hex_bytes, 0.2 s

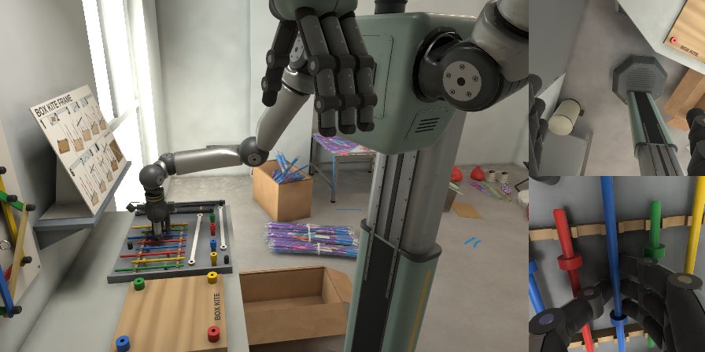R -346 639 1009, -2 99 14, -16 -15 98, 2, tips 0 -11 145, 23 9 147, 0 9 147, -23 9 147. L 44 67 377, 0 100 0, -47 0 88, 126, tips 0 76 145, 23 -74 147, 0 -74 147, -23 -74 147. Base. Camera 670, 1 38 93, 100 -2 0

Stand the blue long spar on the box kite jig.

800800800800800800FFF8008117F3800800800800800800800800800800800800800800800000800800800800800800800800800800800800800800800
